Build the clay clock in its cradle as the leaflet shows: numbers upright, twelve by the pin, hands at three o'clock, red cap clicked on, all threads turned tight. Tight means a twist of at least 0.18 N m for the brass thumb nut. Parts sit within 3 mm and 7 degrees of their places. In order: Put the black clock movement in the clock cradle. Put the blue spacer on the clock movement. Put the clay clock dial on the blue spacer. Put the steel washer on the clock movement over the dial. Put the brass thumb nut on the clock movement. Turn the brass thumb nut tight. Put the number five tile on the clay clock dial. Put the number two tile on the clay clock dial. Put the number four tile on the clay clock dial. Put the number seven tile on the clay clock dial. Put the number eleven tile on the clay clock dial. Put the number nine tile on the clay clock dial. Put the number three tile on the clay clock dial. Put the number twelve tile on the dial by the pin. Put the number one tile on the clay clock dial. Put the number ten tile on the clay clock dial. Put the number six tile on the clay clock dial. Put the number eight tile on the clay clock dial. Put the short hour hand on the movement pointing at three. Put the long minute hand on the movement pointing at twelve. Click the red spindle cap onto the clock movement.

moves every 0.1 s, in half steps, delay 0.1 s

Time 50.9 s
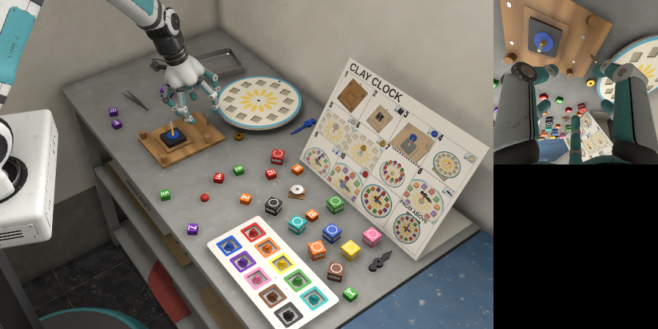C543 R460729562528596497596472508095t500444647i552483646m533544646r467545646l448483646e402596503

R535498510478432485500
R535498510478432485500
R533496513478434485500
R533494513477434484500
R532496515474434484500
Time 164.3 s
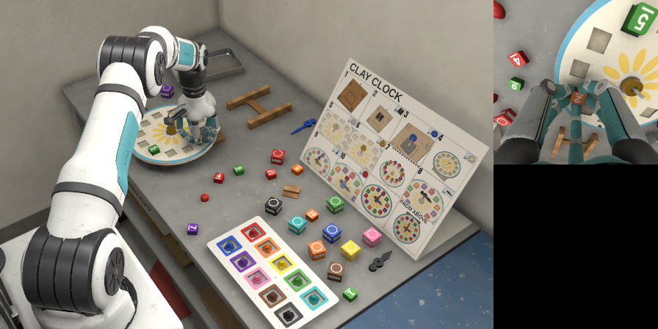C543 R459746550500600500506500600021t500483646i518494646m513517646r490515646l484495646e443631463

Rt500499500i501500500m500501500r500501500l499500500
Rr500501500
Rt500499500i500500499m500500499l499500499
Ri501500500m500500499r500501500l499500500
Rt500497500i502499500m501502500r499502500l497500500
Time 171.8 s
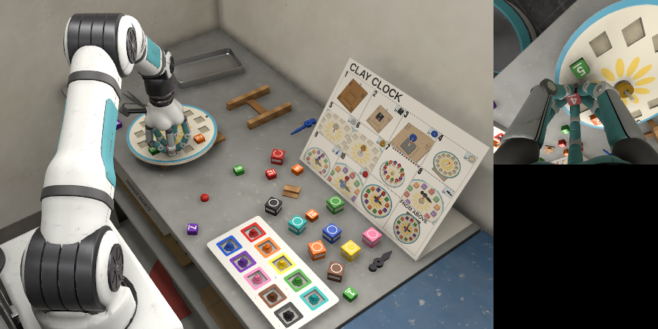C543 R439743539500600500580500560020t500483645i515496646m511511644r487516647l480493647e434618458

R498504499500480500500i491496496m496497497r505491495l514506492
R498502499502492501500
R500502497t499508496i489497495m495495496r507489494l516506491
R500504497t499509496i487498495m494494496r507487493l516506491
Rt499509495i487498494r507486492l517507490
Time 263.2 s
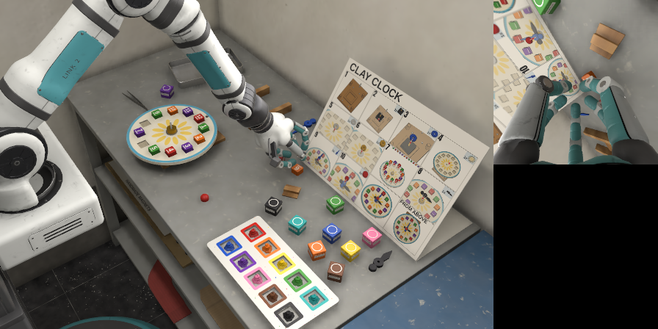C543 R521742527554582519446517582032t500476647i522492646m514519646r486519646l478493646e442604486

R510508500t500505499i497501500m498497500r502498500l504501500
R512512502t500507500i493502500m496494500r504495500l507502500
R510512503t500507500i491503500m495492500r506492500l504502500
R510512503i495502500m498496500r503496500l505502500
R512510502t500504500i496502500m498496500r503496500l505502500
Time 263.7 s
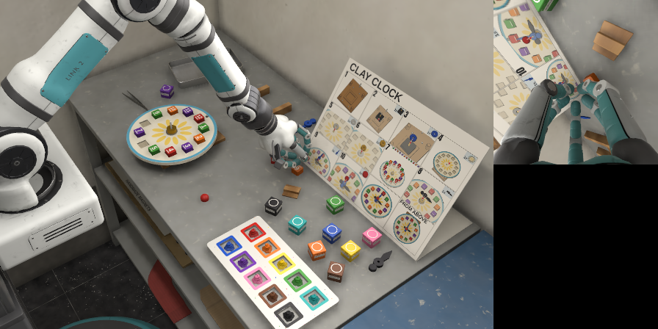C543 R524745529554582519446517582018t500483646i516495647m510514647r490514647l482494647e444607487

R512512502t500503499i496502498m498497498r502497498l505501498
R512510502t500501500i499500500m499499500r501499500l501500500
R506506499t500501499i498501499m498498499r501498499l503501499
Rt500505497i493502496m496494496r504494496l507503496
Rt500499500i499500500m500501500r500501500l500501500
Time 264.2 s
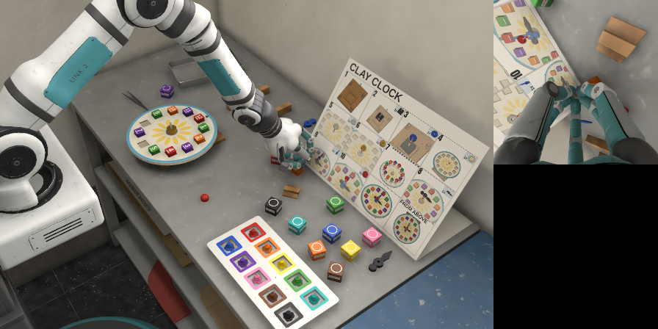C543 R526748529554582519446517582010t500487646i512496646m508511646r492510646l488496646e447610488

Rt500502499i496501498m498497498r502497498l503501498
Rt500498502i502500502m501502502r499502502l498499502
Rt500502501i499500501m499499501r501499501l501500501
Rt500501500i497501499m499498499r501498499l503501499
Rt500501500i499500500m500499500r500499500l501500500
Ri498501499m499499499r501499499l501500499
Rt500503499i496501498m498497498r502497498l504501498
Rt500502500i499500500m499499500r501499500l501501500
R501500498t500503499i496501498m498497499r502497499l504501499
R501506498t500503498i495502497m498497498r502497498l504501498
R503512500t500501500i499500500m501500500r500501500l501500500
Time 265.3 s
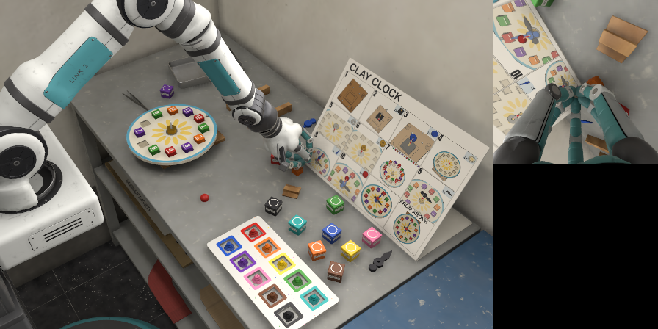C543 R526748529554582519446517582007t500488647i511497646m507510646r493509646l489496646e447610488

R503514500m500499500r500500501
R503514500
R501512498i499500500m499499500
R501506498
R501504498
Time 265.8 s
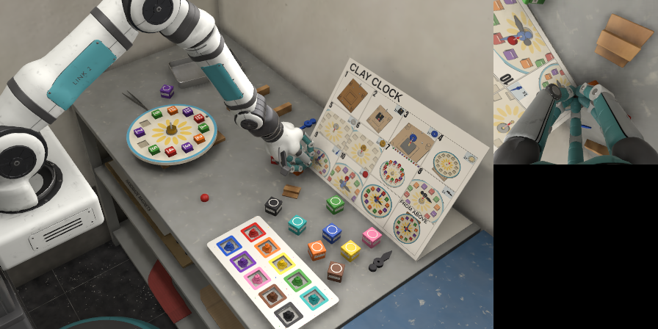C543 R527752530554582519446517582009t500488647i511496647m507510647r493510647l488496647e448613489

R500506497
hold
R497504498500500500500i501500500
Ri502500500
hold
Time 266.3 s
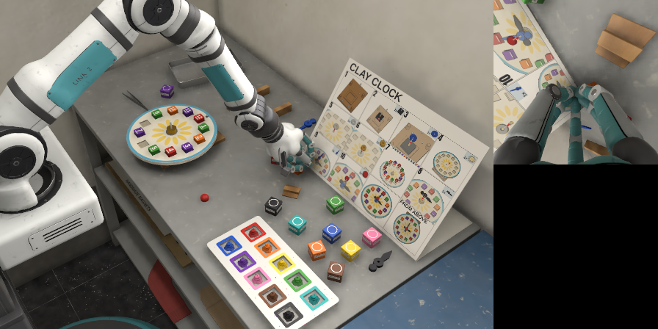C543 R527752530554582519446517582009t500488647i509497646m507511647r492510647l488496647e449614490

hold
R488504493i502500501
R473504489m500498499
R463502486m500498500r501499499
R458502485i503501502
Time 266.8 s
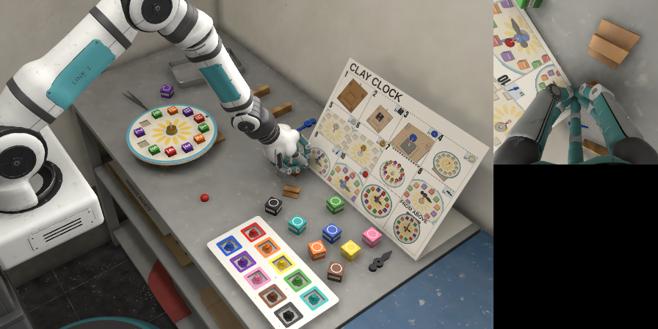C543 R524753529554582519446517582008t500488647i509496646m506510646r492510647l488496647e448613489

R460502486
R466504488
R478504493i503501502
Ri504501502
hold
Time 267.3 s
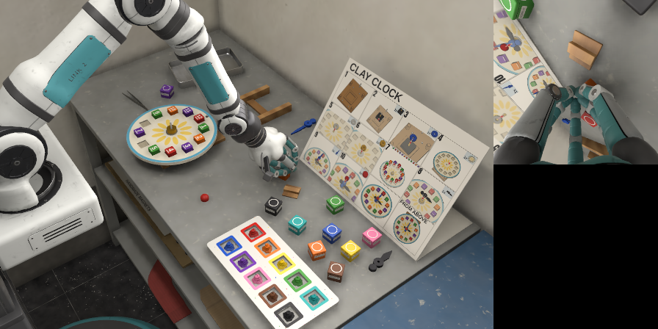C543 R517752526555582519446517582008t500488647i509496646m506510647r492510647l488496647e446610490

Rt500501499i505501502m500499499
R497502495t500500499i507501502m501500499r501500499l500500499
R495488496498498503500t500496499i511499502m503503499r499503499l497499499
R495472496498496506500t500493500i515498502m505505500r496505500l493498500
R495468493494494511500t500491500i513496500m506508500r494508500l491497500
R493476492492494514500t500490500i508496499m507509500r493509500l489496500
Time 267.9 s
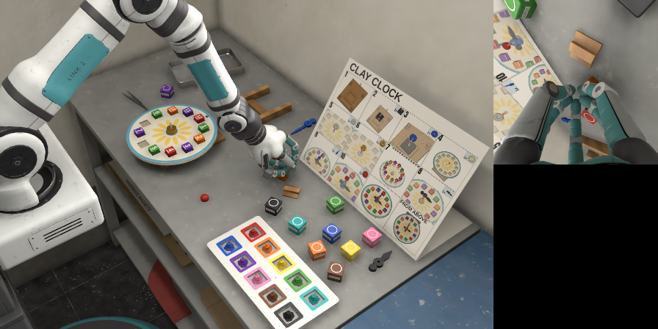C543 R516750526552583519444517581015t500484647i518496648m509512646r491512646l486495646e444607488

R495484496494494513500t500491500i505496499m506508500r494508500l490497500
R497492500
R498496499
R498498499500498500500
hold
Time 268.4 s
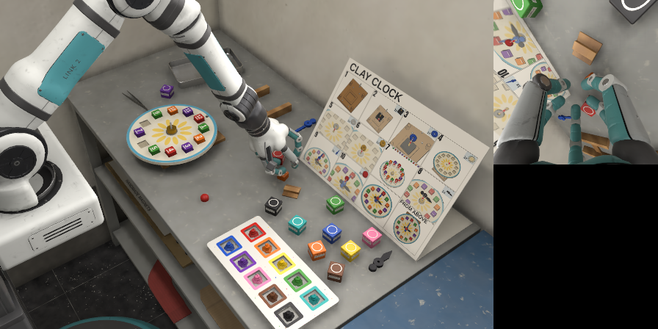C543 R515747526545588517440516578039t500472647i526491646m516522646r484522646l474492646e443604486

hold
R500494497
R498490496
R498486496
R500486497
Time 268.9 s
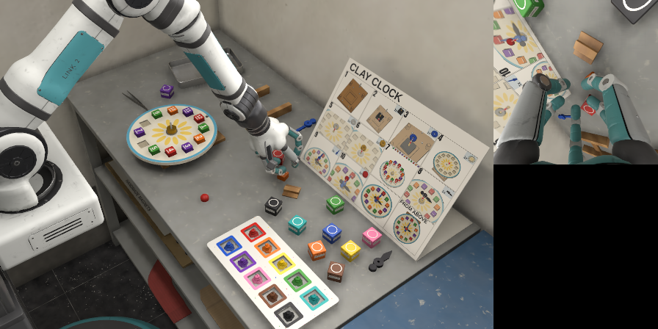C543 R515746526545588517439516578040t500472647i527491646m516522646r483523647l473491646e442603486

R500488497
R500488497
R498488499
R497488498
hold
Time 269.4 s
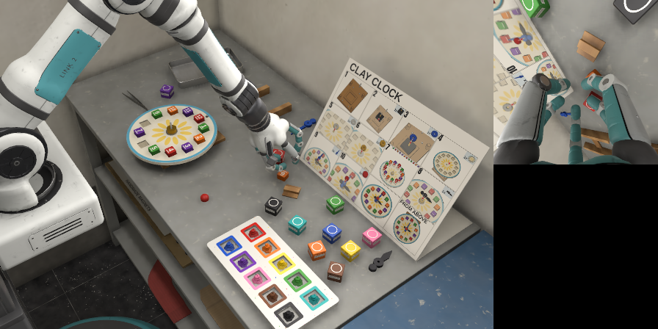C543 R515742526545588517439516578040t500472647i527491646m516522646r483523646l473491646e441601485

R500496497
hold
hold
hold
hold
R498498496499500502500
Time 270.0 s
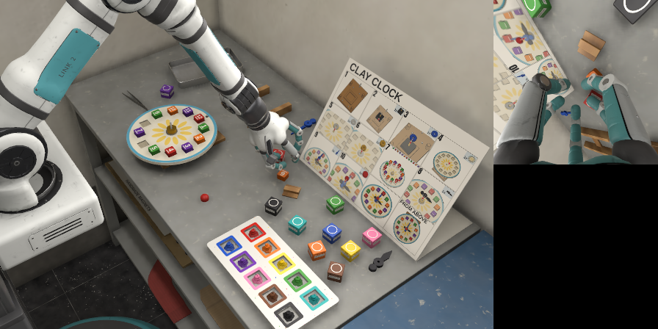C543 R515742526545588517439516578040t500472647i527491646m516522646r483523646l473491646e441601485

R498498496498498503500
hold
hold
hold
R496500499491502498500
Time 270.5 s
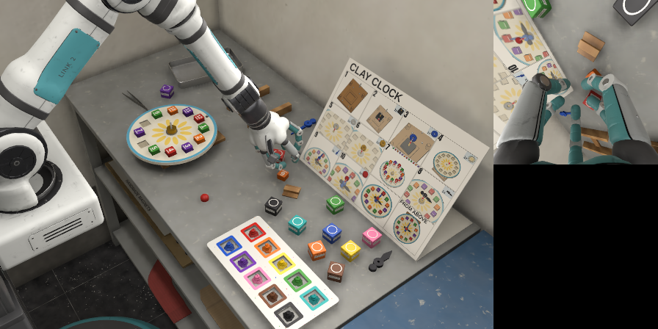C543 R515742525543589517438516577040t500472647i527491646m516522646r483523647l473491646e441601485

R494502498480506497500
R491502498476506498500
R493500499478504503500
R494500498479502507500
R495500496481502511500
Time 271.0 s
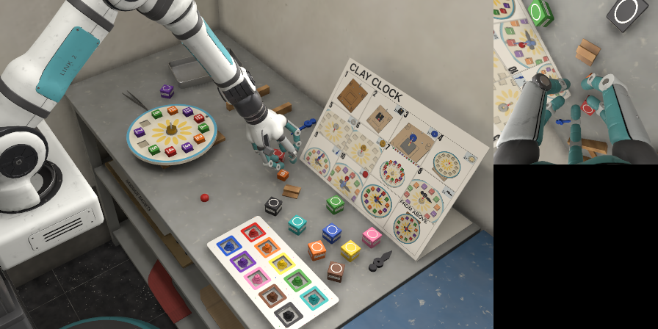C543 R514742525544590501441528576040t500472647i527491646m516522646r483523646l473491646e439602489

R494500495485500516500
R494500495487498520500
R495500496490496523500
R495502496496494525500
R497502495500492526500
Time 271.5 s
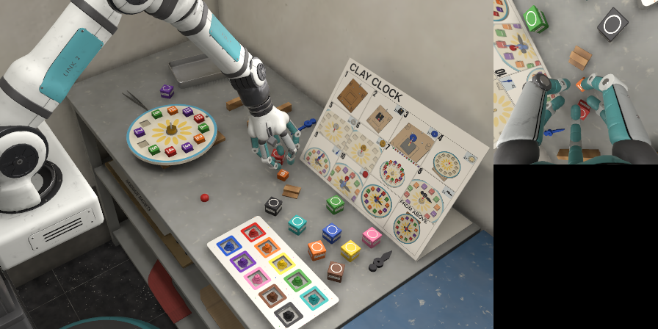C543 R512743524530595488436529571040t500472647i527491646m516522646r483523646l473491646e441606491

R497500495506490525500
R495500493510488523500
R495500493515486522500
R495500493519484521500
R495500493522484515500
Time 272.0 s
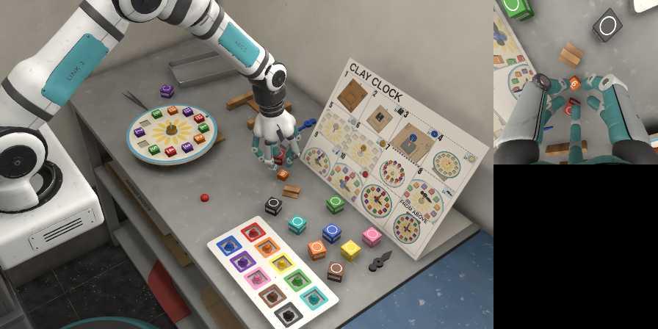C543 R510744524509599496425510565040t500472647i527491646m516522646r483523647l473491646e445608488

R497500495514490508500
hold
hold
hold
hold
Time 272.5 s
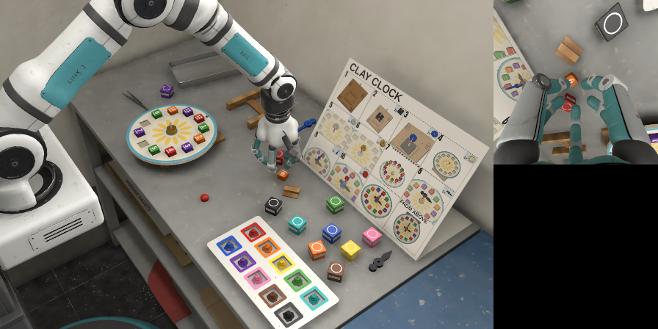C543 R510744523502600506420498560040t500472647i527491646m516522646r483523647l473491646e447608484

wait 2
R504506498500480497500t500503500i497501500m498498500r502498500l503501500
R508518496498460493500t500504498i496502498m497496498r503496498l504501498
R511532496496454492500t500501500i499500500m500499500r501499500l501500500
R510538497495460493500t500501500i499500500m499499500r501499500l501500500
R507540498497476495500t500504499i494502498m496495498r504495498l506502498
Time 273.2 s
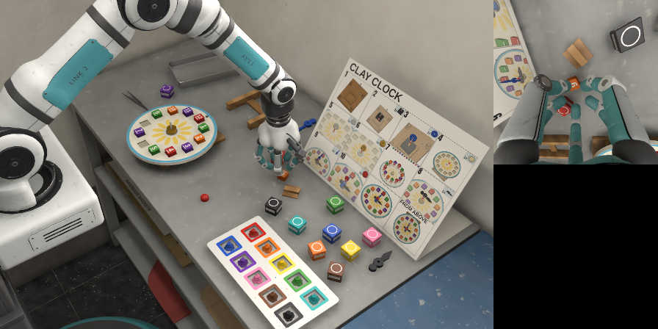C543 R511748523504600505408502540034t500475646i524492646m515520645r485520646l476492645e449610485

R503536500t500502501i499501501m499499501r501499501l501500501
R500520500t500503501i497501501m498498501r502498501l503501501
R500506500t500503500m499498501r501498501
R501500498500500500500t500505500i496501500m498496500r503496500l504501500
Rt500505500i495502500m497496500r503496500l505502500
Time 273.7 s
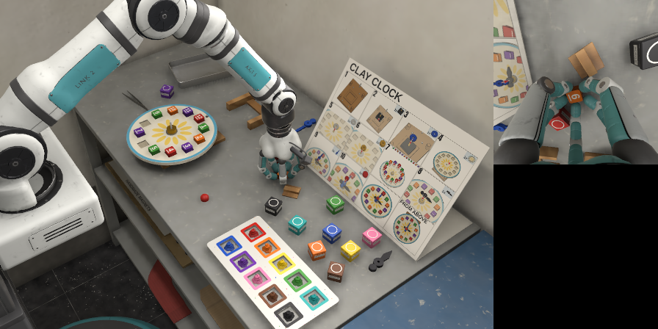C543 R512756523506600504405504530027t500479647i521493647m513518646r488518647l479493647e451615487

R500500497t500499500i495502500m500501500r501498500l501500500
Rt500503498i496501497m497496497r503496497l505501497
Rt500507496i491502494m493491494r506491494l510503494
Rt500512494i486504491m491487492r509487491l516505491
Rm491489493l515505492
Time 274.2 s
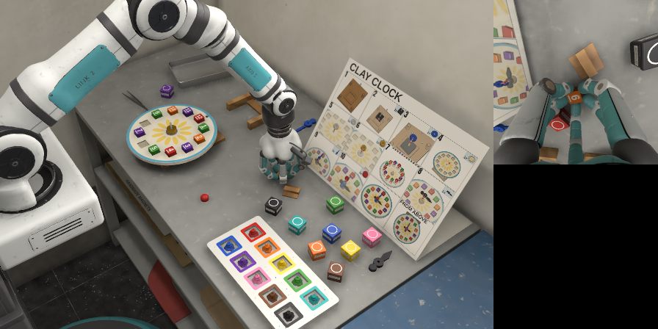C543 R512756523506600504405504530022t500481646i518494646m512515646r489515646l481493646e451616487

Rt500510495i487503493
Ri488501494m491492494
hold
R498494499
R498476499
R497454498500502500500
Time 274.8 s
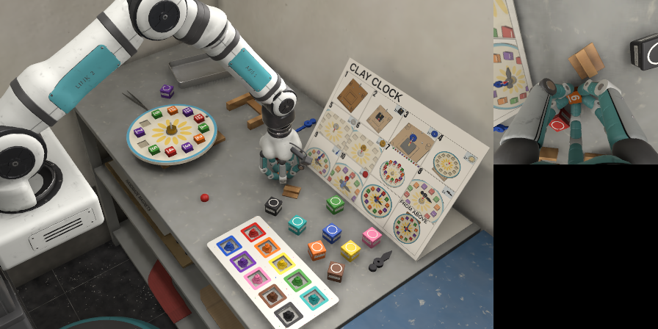C543 R512756523506600504405504530020t500482646i517496645m511513645r489515646l481494646e451616487

R492430501502510501500i488500495m490493494
R479416504502522501500
R456426511502548504500
R432448518502572507500
R423474520504584508500i488499494m490493494
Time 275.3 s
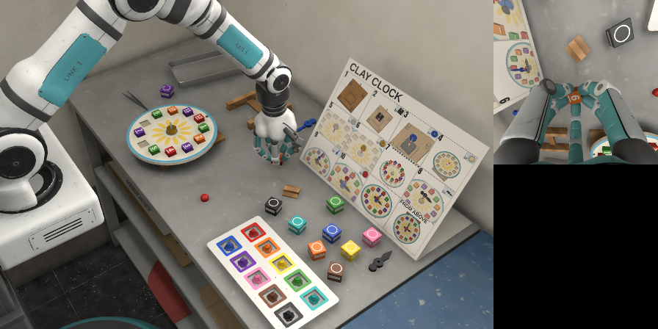C543 R507739525505600504412503548020t500482646i517496645m511513645r489515646l481494646e443603484

R421490522502588507500
R421498522501588508500
R420500521501588508500
R421498519502588507500
R421498519501588506500t500511494i488498494m489494494r508487492
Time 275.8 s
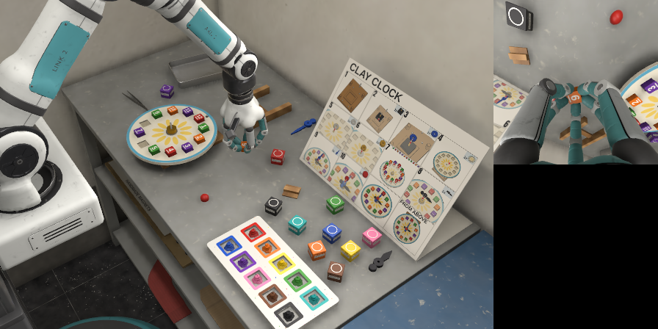C543 R486736531502600503473498596020t500482646i517495645m511513645r489515646l481494646e433596487

R423498520499588507500
R423498520499588507500
R423496520499588507500
R420498521499588507500
R421498522498586506500i489497495m489495495
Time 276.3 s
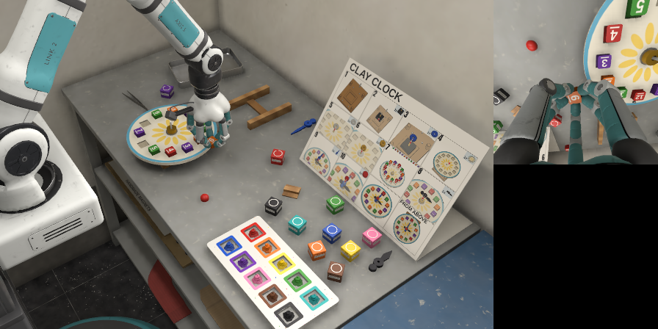C543 R465736537499600502551499586020t500482646i517495645m511514645r489515646l481494646e424592490

R423498520498586506500
R423498520498588506500
R421498519497588508500
R421498519495588506500
R424498519495586506500
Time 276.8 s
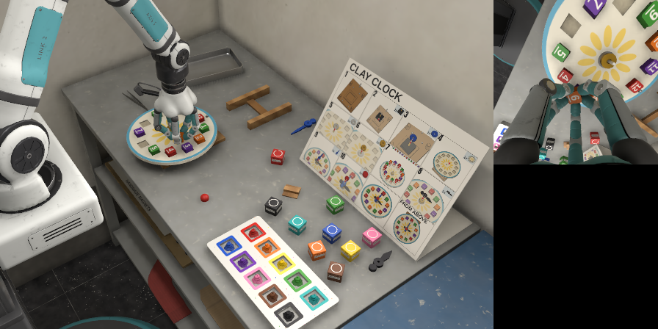C543 R444736543495600502597504522020t500482646i517495645m511514646r489515646l481494646e415589493

R428498520496580505500i489496495l515506491
R435500517496574505500
R443506514496564505500
R454516509496552505500
R468524505498536503500
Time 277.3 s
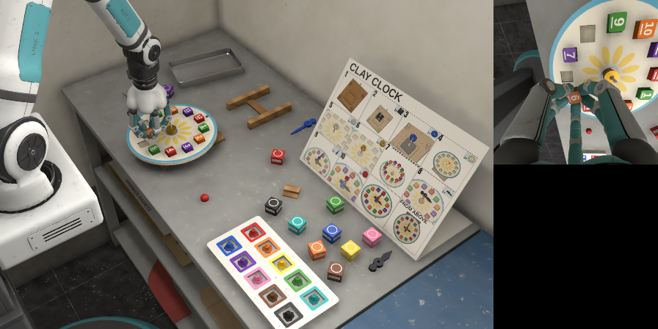C543 R425736548493600502588507453020t500482646i517495645m511514646r489515646l481494646e407588497

R479528504499522502500
R492518501
R498506499500502500500
R500498497
hold
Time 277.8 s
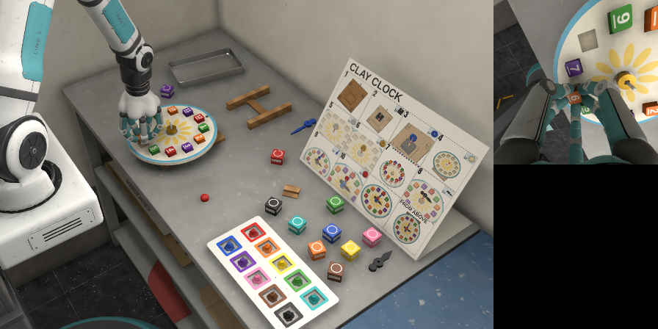C543 R421742549492600501578507437020t500482646i517495645m511514646r489515646l481494646e406591501

Ri489495495m489496495r509487491
hold
hold
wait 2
R500508497
R502516497
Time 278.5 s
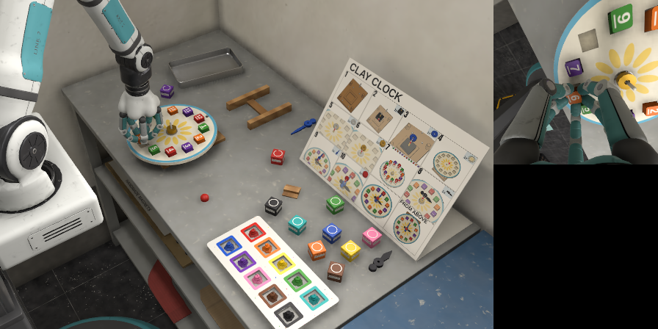C543 R420742549492600501578507438020t500482646i517495645m511514646r489515646l481494646e406591501

R502514497500498500500
R501506498
R500504497t499511494i490496496m489497495l516505491
R498504496
hold
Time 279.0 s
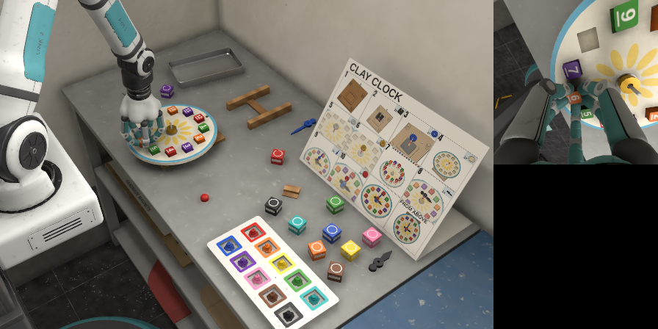C543 R421745549492600501578507438020t500482646i517495645m511514646r489515646l481494646e407593503

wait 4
Rt500506497i495498498m495498498r505493496l508503496
R501496498t500499500i499500500m500499500r500499500l501500500
Ri501500500m500501500r499500500l499500500
Rm500501500r500501500
Rt500500499i501499499r500501499l500500499
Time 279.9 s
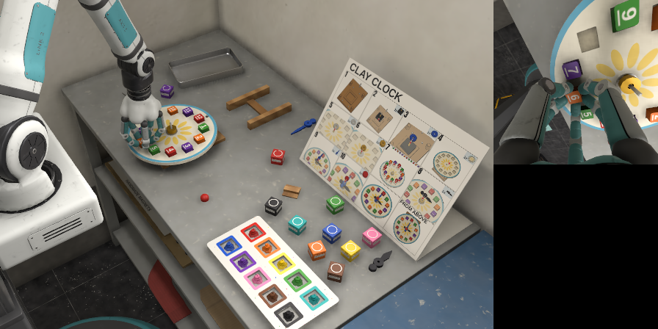C543 R421745549492600501578507438023t500480646i518495646m512514646r488516647l479493647e407593503

Rt500499500i501499500m500502500l499500500
Rt500498500i502498500m501503500r499501500l499499500
Rr499501500l499499500
Ri501499500l499500500
R498496499t500499500i502499500m501501500r499501500
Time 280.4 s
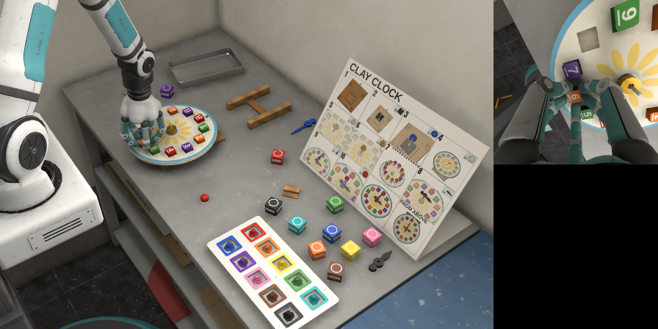C543 R421745549492600501578507438027t500478646i520494646m513517646r488517646l478492646e407593503

R501480498t500499500i502499501m501502500r499501500
R507458498501500498500t500499500
R532442502501502493500t500499500r499501500
R561436510499502489500
R592452517498502483500
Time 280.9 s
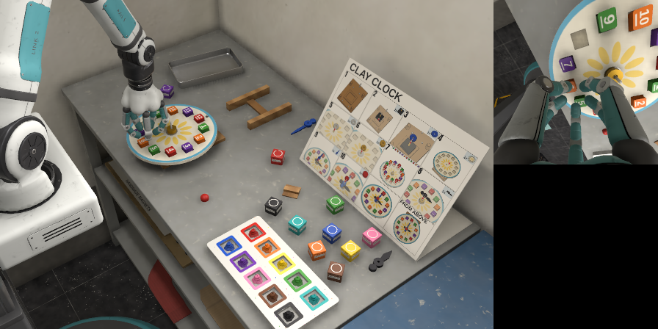C543 R426736550495600501578505438031t500477646i522493647m514519646r486519646l477493646e406589498

R613478518497502478500
R623496519496502476500
R626500521497502475500
R625500520497502475500
R625500520497502475500
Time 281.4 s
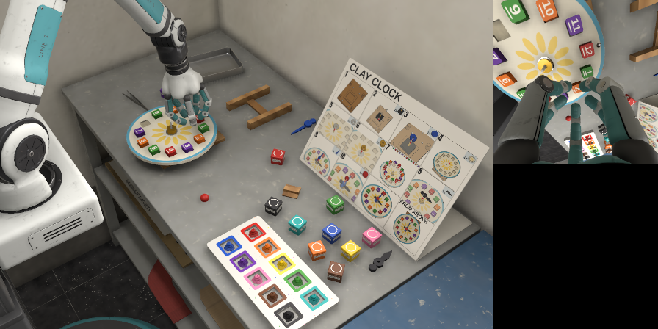C543 R457732556514599499576488436031t500476646i522493647m514519646r486519646l477493646e413592498

R626500521498502473500
R625500523498502473500
R623500522498502473500
R625500520498502473500
R623502522498500473500
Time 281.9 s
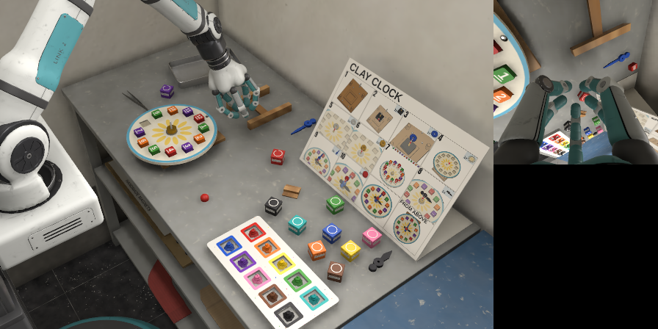C543 R491732562536593496570470435031t500476646i522493647m514519646r486519646l477493646e424602504

R623502522498500473500
R623502522500502474500
R625502520500502474500
R617504519499500476500
R606510518499500479500
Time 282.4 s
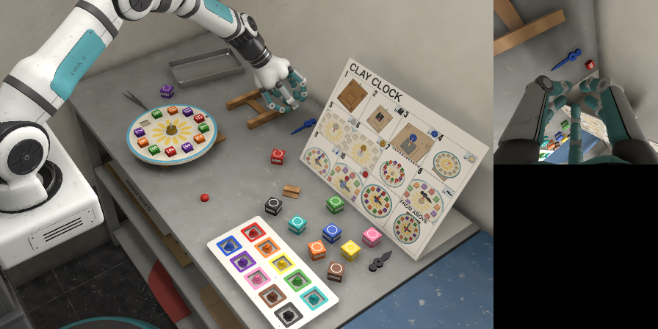C543 R525732568556583493560454435031t500476646i522493647m514519646r486519646l477493646e435618509

R584522516499500482500
R564536510500500484500
R538542507500500490500
R516540502
R503526500
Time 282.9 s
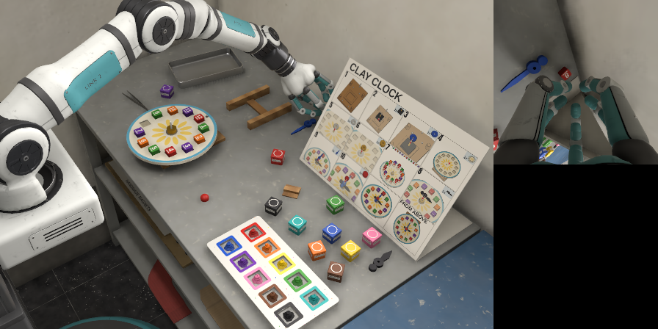C543 R544740571565575492554446435031t500476646i522493647m514519646r486519646l477493646e443638512

R500510497
R498500499501500498500
hold
hold
R500498497
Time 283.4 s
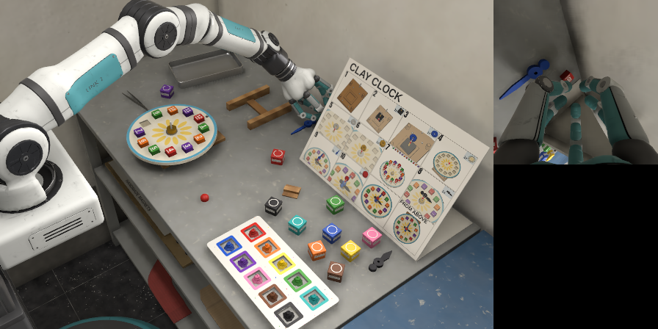C543 R544742572566575492553446435031t500476646i522493647m514519646r486519646l477493646e443641512

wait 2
R507502498i499500500l501500500
R512508497t500504500i496501500m498497500r502497500l504501500
R517514495t500507500i495502500m496495500r504495500l507502500
R517512495t500507500i495502500m494492500r506492500l505502500
R517510495i495502500m497497500r502497500l505502500
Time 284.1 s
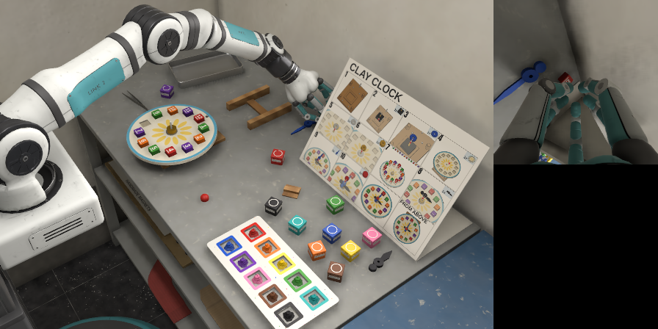C543 R547745571566575492553446435023t500481646i519494647m512516646r488516646l482494647e445645512

R515510497t500504500i495502500m497496500r503496500l505502500
R515510497t500502499i496501498m498497498r502497498l504501498
R515510497t500506497i492503495m495493496r505493496l509503495
R510506497t500499500i499500500m501500500r500501500l501500500
Rt500502500i496501499m498497499r502497499l504501499
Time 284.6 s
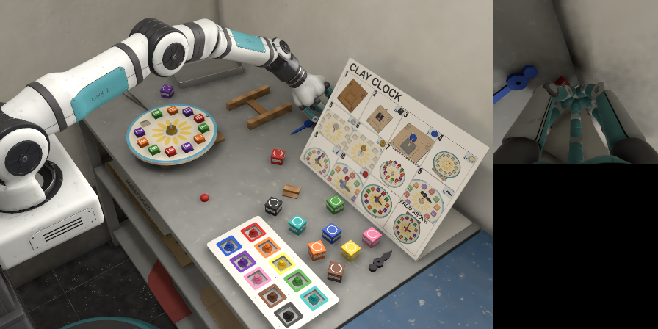C543 R551748571566575492553446435008t500488645i511496644m507510645r493510645l489496644e446652512

Rt500501500i498501499m499499499r501499499l502501499
Rt500499501i501500501m501501501r499501501l499500501
Rt500502501i499500502m499499502r500499502l500500502
Rt500501499i498501499m499499499r501499499l502501499
Rt500501500i499500500m500500501r500500501l501500500
Rt500501500i499500500m499499500r500499500l501500500
R501504496t500503499i495502498m497496498r503496498l505501498
R504510495t500501500i499500500m499499500r501499500l501500500
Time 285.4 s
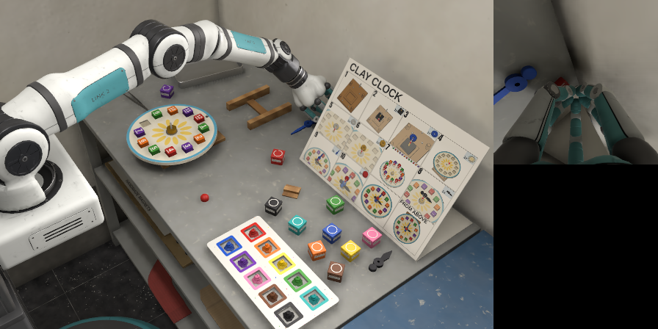C543 R551748571566575492553446435010t500487647i512496647m508511647r492511647l488496647e447653512

R505514497t500502499i497501498m498497498r502497498l503501498
R505512497t500503499i496502498m497496498r503496498l504502498
R502510497t500501499i498501499m499498499r501498499l502501499
R500506497t500503499i496501498m497496498r503496498l504501498
R500504497t500501500i500500501m500499500r500499500l500500501
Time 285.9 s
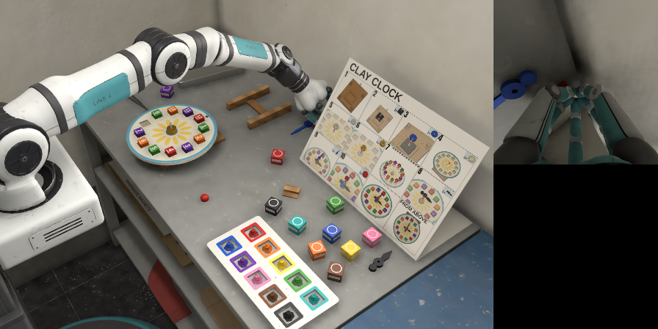C543 R553752571566575492553446435007t500488646i510497646m507509647r493509646l490497646e447658511

R498506496i500500501
Ri499500500
Ri499500500l500499500
Ri499500499m499499499
hold
Rt500499501
R495504493
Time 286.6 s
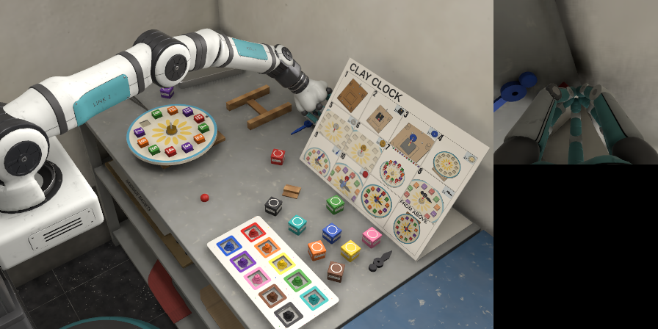C543 R553752571566575492553446435008t500490646i511497647m507510647r493510647l489497647e447659511

R487504490
R483504489l500499500
R482504488t500498501
R482504488
R484504488
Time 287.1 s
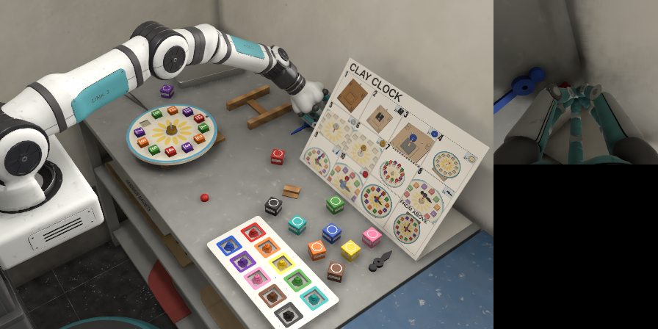C543 R550752570566574493553446435008t500490646i511497647m507510647r493510647l489497647e447654512

R484504488
R483504489
R482504488t500497502
R482504488
R483504489
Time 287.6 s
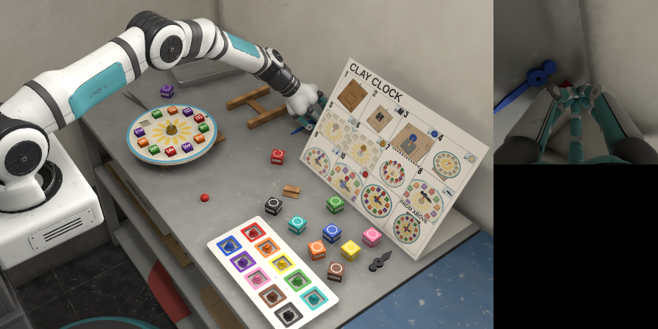C543 R546752568566574493553446435008t500490647i511497647m507510647r493510647l489497647e446648512

R483504489t500497501
R483504489
R482504488
R482504488
R483504489t500496502
